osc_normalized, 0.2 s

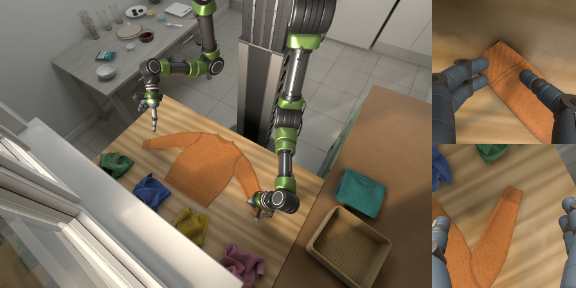R 484 -291 1008, 46 -19 -87, -39 -92 0, 126, tips 0 -75 146, 12 74 147, -12 74 147. L 521 353 826, 0 -1 -100, 10 -99 1, 36, tips 0 27 145, 12 -26 147, -12 -26 147. Base. Camera 820 407 1833, -40 -35 -85, -57 82 -7

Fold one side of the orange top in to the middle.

[0.000, 0.000, 0.000, 0.000, 0.000, 0.000, -1.00, 0.000, 0.000, 0.000, 0.000, 0.000, 0.000, 0.000, 0.000, 0.000, -0.001, 0.006, -0.021, 0.000, 0.000, 0.000, 0.43, 0.000, 0.000, 0.000, 0.000, 0.000, 0.000, 0.000, 0.000, 0.000, 0.000, 0.000, 0.000]
